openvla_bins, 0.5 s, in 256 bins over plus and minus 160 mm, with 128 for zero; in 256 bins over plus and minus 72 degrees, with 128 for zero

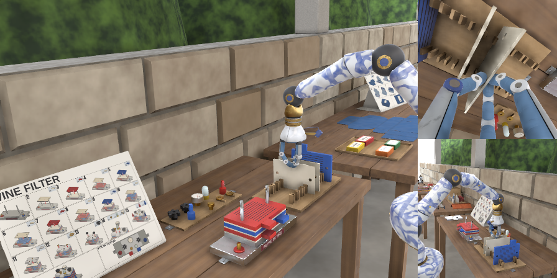R 311 90 1475, 5 96 28, -63 25 -73, 1, tips 0 -9 147, 5 6 147, -7 6 145. Base. Camera 630, -5 -96 -28

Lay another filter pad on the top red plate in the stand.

117 81 111 128 129 130 12 128 130 127 126 127 126 130 127 126 128 128 128
